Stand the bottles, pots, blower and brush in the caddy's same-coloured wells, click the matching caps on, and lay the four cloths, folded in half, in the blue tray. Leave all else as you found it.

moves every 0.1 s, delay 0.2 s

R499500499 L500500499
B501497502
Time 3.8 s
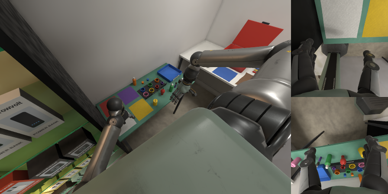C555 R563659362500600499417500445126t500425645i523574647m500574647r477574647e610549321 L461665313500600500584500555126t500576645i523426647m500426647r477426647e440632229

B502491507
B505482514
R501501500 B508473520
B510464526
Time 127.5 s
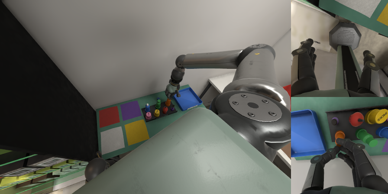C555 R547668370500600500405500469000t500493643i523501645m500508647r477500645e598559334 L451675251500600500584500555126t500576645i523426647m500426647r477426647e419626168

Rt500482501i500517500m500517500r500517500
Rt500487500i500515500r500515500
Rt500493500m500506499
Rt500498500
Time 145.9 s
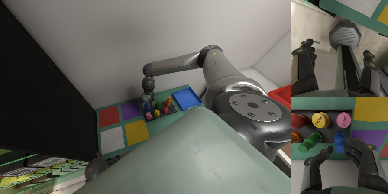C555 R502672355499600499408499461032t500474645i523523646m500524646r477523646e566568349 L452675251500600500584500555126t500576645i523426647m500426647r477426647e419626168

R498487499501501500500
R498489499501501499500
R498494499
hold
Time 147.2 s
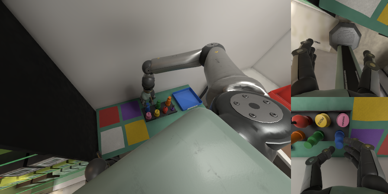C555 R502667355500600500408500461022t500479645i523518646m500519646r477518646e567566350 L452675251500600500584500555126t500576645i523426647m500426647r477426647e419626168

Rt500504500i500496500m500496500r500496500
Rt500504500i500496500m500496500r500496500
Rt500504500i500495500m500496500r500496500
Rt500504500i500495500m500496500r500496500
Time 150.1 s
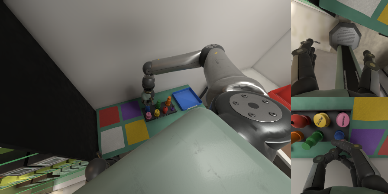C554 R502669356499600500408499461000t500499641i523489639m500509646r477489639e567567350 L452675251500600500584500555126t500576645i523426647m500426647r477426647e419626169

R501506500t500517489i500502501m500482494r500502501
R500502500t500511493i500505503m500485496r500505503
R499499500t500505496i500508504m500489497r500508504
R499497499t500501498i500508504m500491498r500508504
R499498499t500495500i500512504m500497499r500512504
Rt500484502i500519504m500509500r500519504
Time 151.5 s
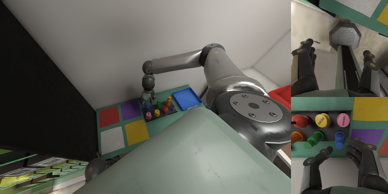C555 R502667355500600500408500461035t500473644i523524647m500526647r477524647e567566349 L452675251500600500584500555126t500576645i523426647m500426647r477426647e419626168

R499507501t500501501
R499509501
R499510500
R499509500
R498508500
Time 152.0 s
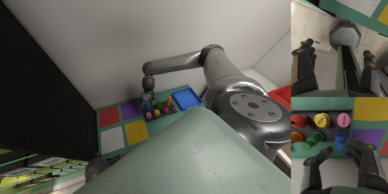C555 R502669355500600500408500461034t500473645i523524647m500525647r477524647e567567349 L452675251500600500584500555126t500576645i523426647m500426647r477426647e419626168

hold
R499502500
hold
Rt500504500i500496500m500496500r500496500
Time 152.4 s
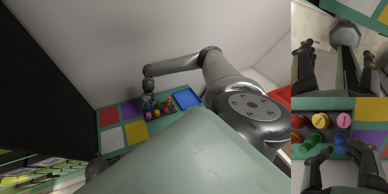C555 R502673355500600500408500461033t500474645i523524647m500525647r477524647e566569349 L452675251500600500584500555126t500576645i523426647m500426647r477426647e419626168

Rt500506500i500495500m500495500r500495500
Ri500495500m500495500r500495500
Rt500505500i500494500m500495500r500495500
Rt500503499i500498499m500499499r500498499
Rt500507498i500496499m500496499r500496499
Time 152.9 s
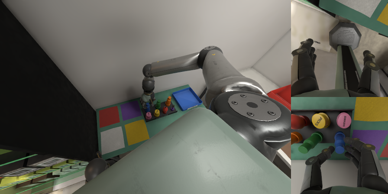C555 R502673355500600500408500461025t500478645i523521647m500521647r477520647e566569349 L452675251500600500584500555126t500576645i523426647m500426647r477426647e419626168

Rt500512495i500494498m500494498r500494498
Rt500514495i500493498m500492498r500493498
Rm500491497
Rt500509497m500489497
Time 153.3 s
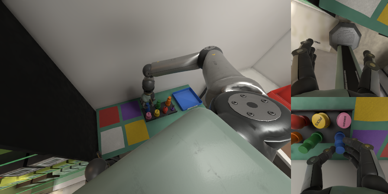C555 R502673355500600500408500461019t500483644i523516646m500520646r477516646e566569349 L452675251500600500584500555126t500576645i523426647m500426647r477426647e419626168

Rt500505498i500499500m500490497r500499500
Rt500502500i500501501m500491498r500501501
Rt500501500i500502501m500492498r500502501
Rt500500501i500503501r500503501
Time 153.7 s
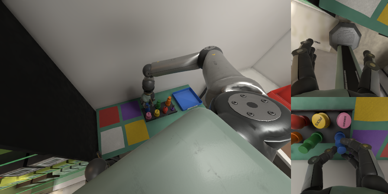C555 R502673355500600500408500461018t500486643i523511644m500522647r477511644e566569349 L452675251500600500584500555126t500576645i523426647m500426647r477426647e419626168

Rt500500501i500503501m500494499
R499500500t500499500i500503501m500495499r500503501
R499498500
R499496500i500502501r500502501
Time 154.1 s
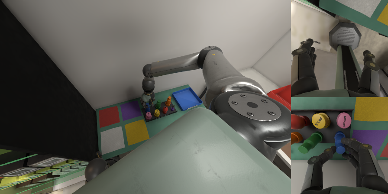C555 R502673355500600500408500461019t500483645i523513645m500520647r477513645e566569349 L452675251500600500584500555126t500576645i523426647m500426647r477426647e419626168

R498496501m500497499
R498498501
Rt500501500
R499500500
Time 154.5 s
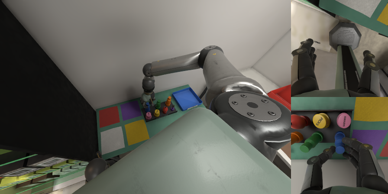C555 R502671355500600500408500461020t500482645i523516647m500519647r477515646e566568349 L452675251500600500584500555126t500576645i523426647m500426647r477426647e419626168

Rm500497499
hold
R498499500
R498497500
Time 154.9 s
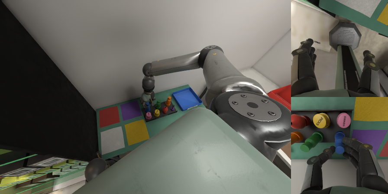C555 R502671355500600500408500461020t500481645i523516647m500519647r477515646e567568349 L452675251500600500584500555126t500576645i523426647m500426647r477426647e419626168

R499496500m500498500r500501500
R499495501
R498496501i500501500
hold
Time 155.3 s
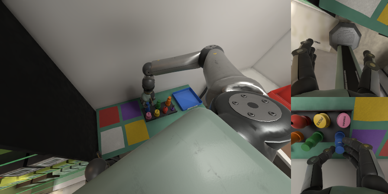C555 R502670355500600500408500461020t500481645i523516647m500519647r477515646e567568349 L452675251500600500584500555126t500576645i523426647m500426647r477426647e419626168

hold
hold
R499501500
R499503499
R499504500
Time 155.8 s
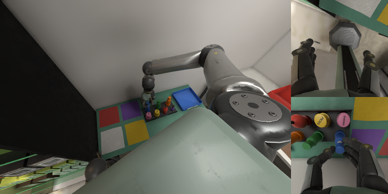C555 R502669355500600500408500461020t500481645i523517647m500519647r477516646e567567349 L452675251500600500584500555126t500576645i523426647m500426647r477426647e419626168

R498505500
R498505500
R499505500
R499505501
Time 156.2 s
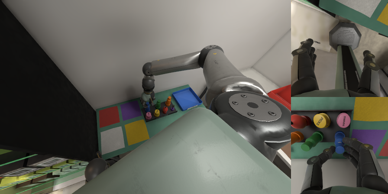C555 R502670355500600500408500461020t500481645i523517647m500519647r477516646e567568349 L452675251500600500584500555126t500576645i523426647m500426647r477426647e419626168

R499505501
R499505500e501498500
R499504500
hold
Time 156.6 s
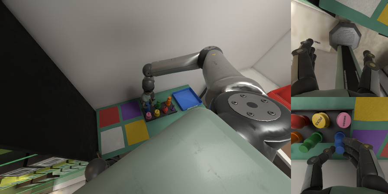C555 R502672355500600500408500461020t500481645i523517647m500519647r477516646e566569349 L452675251500600500584500555126t500576645i523426647m500426647r477426647e419626168

hold
hold
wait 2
R498502500
hold
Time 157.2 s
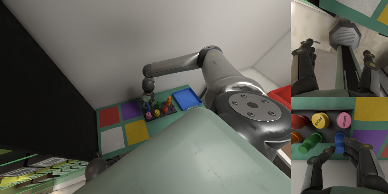C555 R502673355500600500408500461020t500481645i523517647m500519647r477516646e566568349 L452676251500600500584500555126t500576645i523426647m500426647r477426647e419626168

hold
R499501500
hold
Rt500501500
Rm500499500
Rt500499500m500501500
Ri500501500r500501500
Rt500498500i500502500m500501500r500502500
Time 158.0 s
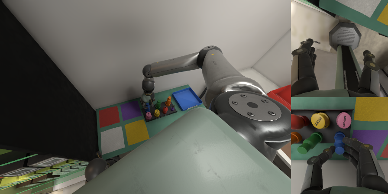C555 R502673355500600500408500461020t500481645i523517647m500519647r477516646e566569349 L452676251500600500584500555126t500576645i523426647m500426647r477426647e419626168

Rm500502500
Rt500496500i500504500m500504500r500504500
Rt500495500i500506500m500505500r500506500
Ri500505500m500503500
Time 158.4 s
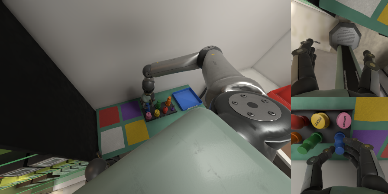C555 R502674355500600500408500461023t500480645i523518647m500520647r477518646e566569349 L452675251500600500584500555126t500576645i523426647m500426647r477426647e419626168

Rm500501499
hold
hold
hold
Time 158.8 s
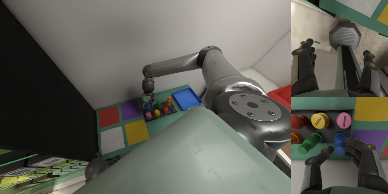C555 R502674355500600500408500461031t500475645i523523647m500524647r477523647e566569349 L452675251500600500584500555126t500576645i523426647m500426647r477426647e419626168

hold
R499496500
R499491500
R498489500
R498488501
R499490501
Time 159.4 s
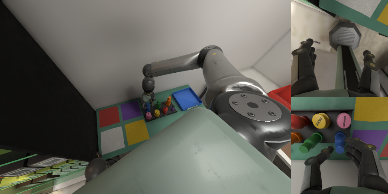C555 R502672355500600500408500461031t500475645i523524647m500524646r477523647e566568349 L452676251500600500584500555126t500576645i523426647m500426647r477426647e419626168

R500493500
R500496500
hold
hold
